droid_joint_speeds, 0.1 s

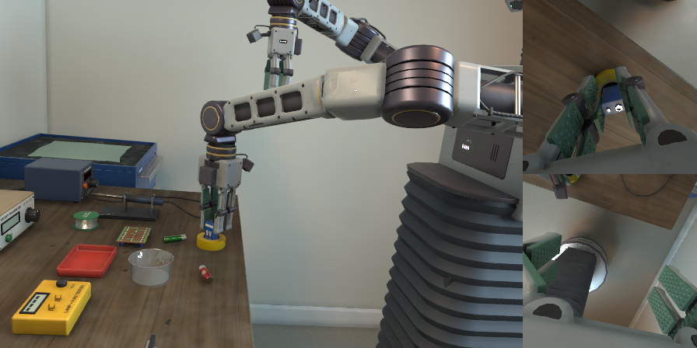R joints 124 40 -104 93 -64 97 -129, 562 -168 339, 0 0 -100, 0 -100 0, 112. L joints 98 5 -116 56 -69 74 -84, 685 -5 53, -1 -1 -100, -76 65 0, 25. Torso joints 280. Camera 695 908 389, -11 -97 -23, -99 8 10

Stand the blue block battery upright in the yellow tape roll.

[0.00, 0.00, 0.00, 0.00, 0.00, 0.00, 0.00, 0.00, -0.03, 0.01, -0.01, 0.01, -0.02, -0.03, 0.01, 1.00, 0.000]
